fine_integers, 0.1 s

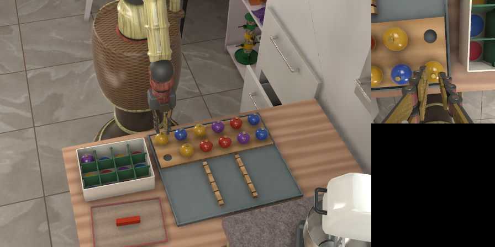R 490 -100 103, 0 0 -100, -20 -98 0, 19. Base. Camera 1717 -641 1557, -61 32 -73, 43 90 3
49048,-9967,10302,-31227,3092,20,1913,0,0,0

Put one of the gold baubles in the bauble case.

48985,-9946,9560,-31239,3088,16,1914,8,4,0
